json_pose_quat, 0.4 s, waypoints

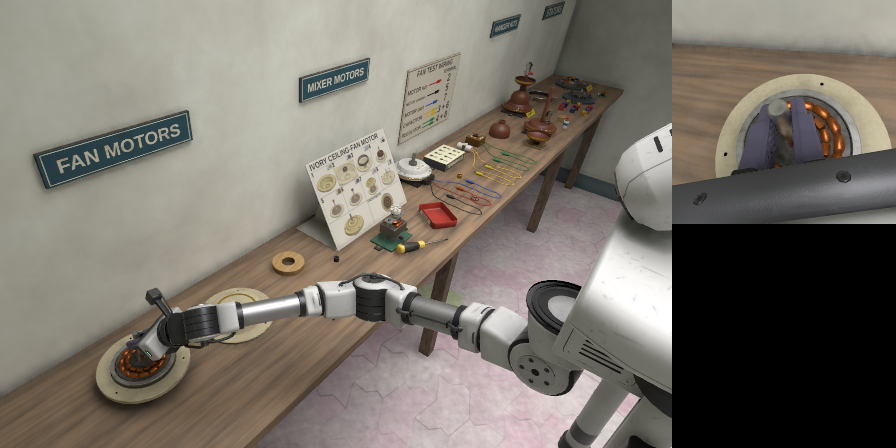R 972 352 112, 77 29 -57, 35 -94 0, 14. Base. Camera 235 627 919, 49 -66 -57, -78 -62 5
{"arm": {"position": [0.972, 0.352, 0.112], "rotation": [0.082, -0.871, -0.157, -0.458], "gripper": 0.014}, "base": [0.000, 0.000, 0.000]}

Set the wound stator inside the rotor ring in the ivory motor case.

{"arm": {"position": [0.972, 0.352, 0.098], "rotation": [0.080, -0.876, -0.158, -0.449], "gripper": 0.000}}
